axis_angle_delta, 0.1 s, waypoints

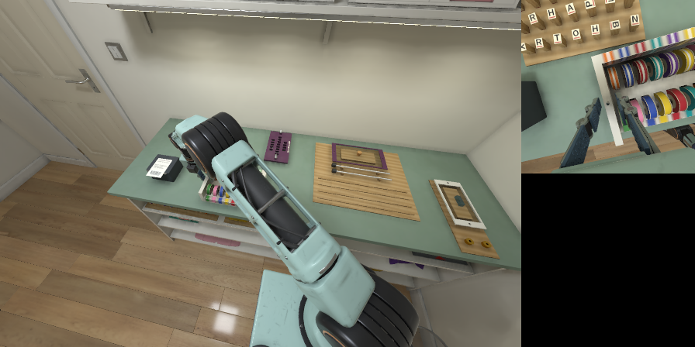R 466 505 875, 17 -1 -98, 1 -100 1, 34. Base. Camera -5 151 1564, 61 13 -78, 20 -98 0

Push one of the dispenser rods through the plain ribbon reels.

position: 0.0 0.0 -0.2; rotation: -0.47 -0.58 -0.67 0.3; gripper: 0.0
base: 0.0 0.0 0.0
